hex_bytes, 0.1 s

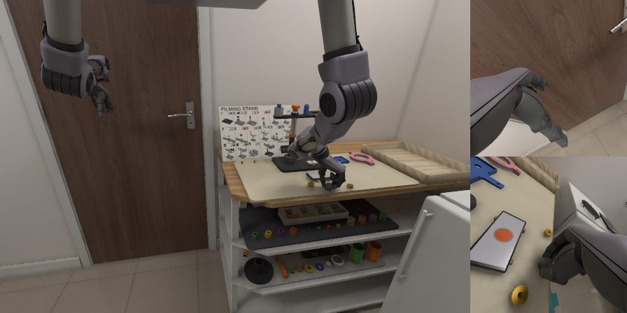R 379 436 764, 0 100 0, 100 0 -7, 19, tips 15 28 124, 22 62 126, 5 63 125, -11 40 61, -27 38 55. L -580 199 982, 0 100 0, 19 0 -98, 96, tips 15 12 123, 26 -105 124, 5 -106 125, -16 -106 122, -40 -102 103. Base. Camera 471, 0 38 92, 100 -1 0

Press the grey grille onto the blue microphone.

8427F37058008007AAF4D80D80C8008008008008007F47F580080080080080D7F3800800800800800800000800800800800800800800800800800800800800800800800800800
